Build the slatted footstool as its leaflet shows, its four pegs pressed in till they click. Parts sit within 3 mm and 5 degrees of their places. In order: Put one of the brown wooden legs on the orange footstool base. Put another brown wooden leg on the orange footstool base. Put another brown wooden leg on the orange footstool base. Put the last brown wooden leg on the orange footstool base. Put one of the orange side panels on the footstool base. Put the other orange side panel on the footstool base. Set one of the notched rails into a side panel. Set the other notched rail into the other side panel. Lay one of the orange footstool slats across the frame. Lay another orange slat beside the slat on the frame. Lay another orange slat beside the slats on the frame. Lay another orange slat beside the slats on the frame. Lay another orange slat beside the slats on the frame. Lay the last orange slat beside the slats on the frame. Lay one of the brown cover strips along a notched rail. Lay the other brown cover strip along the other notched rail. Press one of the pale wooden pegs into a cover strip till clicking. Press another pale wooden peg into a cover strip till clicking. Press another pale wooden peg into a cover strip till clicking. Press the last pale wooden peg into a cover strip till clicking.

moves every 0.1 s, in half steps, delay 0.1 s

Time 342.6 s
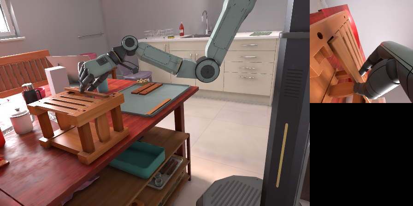C521 R424565467437576515450474417009t517536649i520577650m508553580r487550571e553556477

R500504500496500494500
R500504502496500494500
R500504504
R502502506
R502500506502500498500
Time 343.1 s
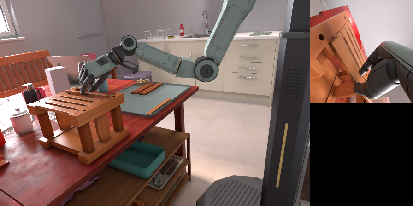C521 R425566467440579513449474418009t517536649i520577650m508553580r487550571e551556478

R500500504504500498500
R500500500508500496500
R498500498512500494500i501493498m500500501
R498504498510500494500t501504498
R498504498508500496500
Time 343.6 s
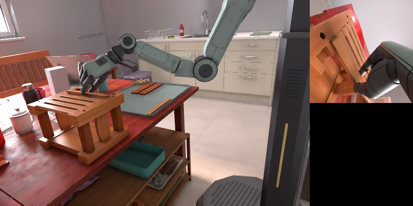C521 R425566468442580517448481417009t518537649i520578650m508553580r487550571e550555477

Ri501494499
R500502500
hold
hold
R500498500t500504500i500495499
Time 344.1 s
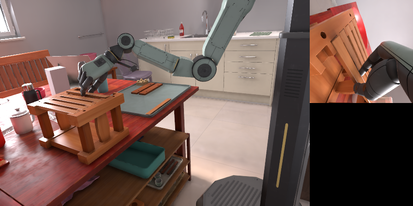C521 R425567467444580520448485416009t518537648i521578650m508553581r487550571e549555477

Rt500501500i500498500
Rt500500499i500501500
Rt500500499
Rt500499500i500501500
Ri500501500
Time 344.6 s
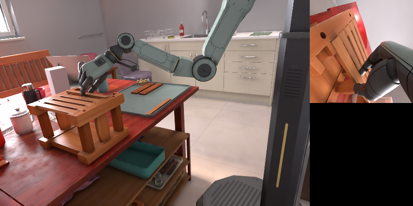C521 R425567467444580520448485416011t518536648i521579650m508553581r487550571e549555477

Rt500497500i499503500
R502498502i499504500
R502496502
R500498500m500500501r500500501
Rt501499501i500499500m500500503r500499504
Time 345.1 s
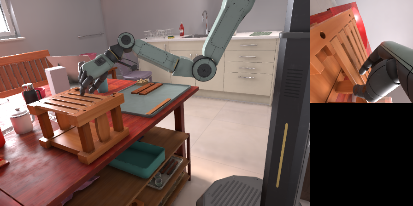C521 R425566468444580520448484416016t517533648i520583650m508553581r487550571e549555477

Rr500499506
Rt501499501m500500503r500499506
Rt501499500m500500503
R500496500r500500502
R500488500m499500503r500500501
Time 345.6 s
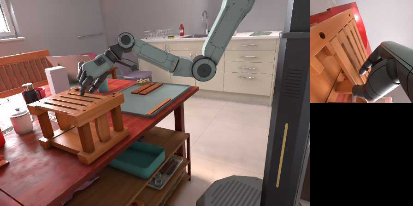C521 R425566468444580520448485416017t519531649i520582650m508552586r487549579e548554477

R500474500
R500450500t501499500i500501500m500500503
R502436502
R515454513500510498500t500499500
R531482527500520498500
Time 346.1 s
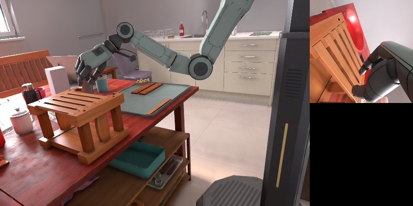C521 R425555468444580521447485417018t520530649i520583651m508552589r487549579e545553477

R543512536500528498500
R552536544500534496500
R554546546502538496500
R554546548502538498500
R554546546502536498500
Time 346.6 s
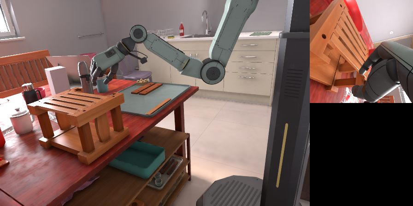C521 R439562480455582536424486436018t519530649i520583651m508552589r487549579e557558476

R554548548502536498500
R552546548502536498500
R552546548502538496500
R552546548502538496500
R554548548502536496500
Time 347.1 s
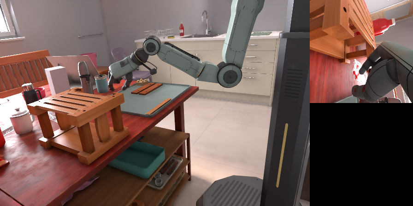C521 R456576496474583550405489470018t519530649i520583651m508552589r487549579e577563474

R554546548502536498500
R552546550502538498500
R552546550502538496500
R552548550502536496500
R552546550502536496500
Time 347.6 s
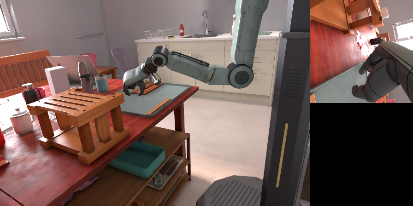C521 R470587509493583556400491501018t519530649i520583651m508552589r487549579e585564473

R552546550502538496500
R550546550502538496500
R552548550502536496500
R552546552502536498500
R550544548500534498500
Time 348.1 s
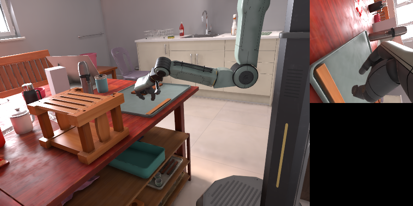C521 R485600523515582555407493536018t519530649i520583651m508552589r487549579e590565473

R539534537500526496500
R525522525502518496500
R510510512
R502504502500502500500
R500500500
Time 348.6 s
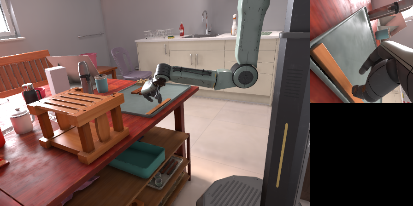C521 R493607530526582551415495552018t519530649i520583651m508552589r487549579e590565473

hold
hold
R494508500502500504500
R490514500504502506500
R492512502
R490508504
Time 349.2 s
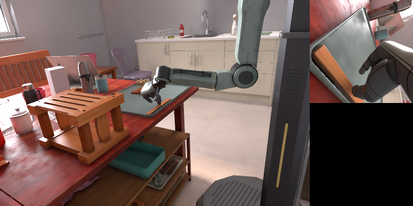C521 R492609531525582552416492553018t519530649i520583651m508552589r487549579e590565473

R486504509
R482500513
R482498513t501500500
R486496509
R502490498
